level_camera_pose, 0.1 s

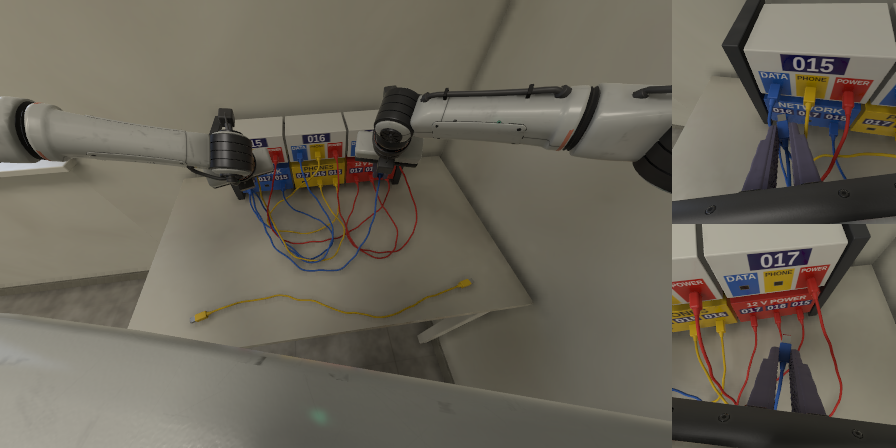R 119 406 464, 9 87 49, 98 0 -18, 15. L -242 416 457, -29 74 61, 91 1 43, 15. Base. Camera 578, 0 81 59, 100 0 0
R530601366509587549598500482015 L439604364471574561591501543015 B500500500

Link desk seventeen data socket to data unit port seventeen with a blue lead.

R525600372503587550600500495009 L439615366481574565596501528009
